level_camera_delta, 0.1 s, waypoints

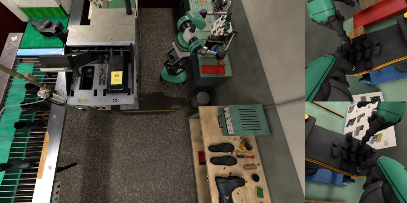R 1023 1375 1266, -6 98 -19, 34 20 92, 73, tips 15 -13 123, 16 106 123, 6 44 74, -10 40 66, -21 39 60. L 1022 1374 1447, -5 98 19, -34 -20 92, 71, tips 15 12 123, 15 -105 124, 6 -44 75, -10 -41 66, -21 -39 60. Base. Camera 2448, 1 96 27, 100 -1 0

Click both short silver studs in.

R501518498495499503499t500500500i503497501m500500500r500500500l500500499 L502510502504500505501t500499500i504498500m500500500r500500500l500501500 B500500500
